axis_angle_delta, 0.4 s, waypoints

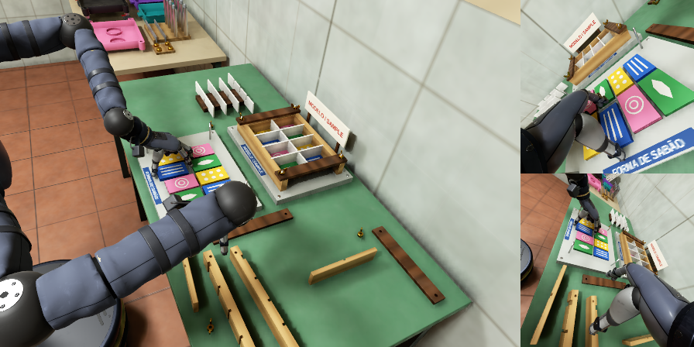R 460 -474 172, 1 0 -100, 57 82 1, 95, tips 15 -8 124, 24 101 126, 7 102 125, -10 40 66, -21 39 60. L 505 -113 42, 8 1 -100, -98 17 -8, 96, tips 15 8 124, 24 -102 125, 7 -102 125, -10 -41 64, -22 -39 58. Base. Camera 181 -884 801, 48 55 -68, 80 -59 9

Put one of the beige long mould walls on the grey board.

right position: 0.0 0.0 0.0; gripper: 9.5; thumb: 0.0 0.1 0.1; index: 0.0 0.1 0.0; middle: 0.0 0.0 0.0; ring: 0.0 0.0 0.0; little: 0.0 0.0 0.0
left position: 1.3 -0.2 0.1; rotation: -0.42 -0.90 0.09 1.1; gripper: 9.6; thumb: 0.0 0.0 0.0; index: 0.0 0.0 0.0; middle: 0.0 0.0 0.0; ring: 0.0 0.0 0.2; little: 0.1 0.0 0.2
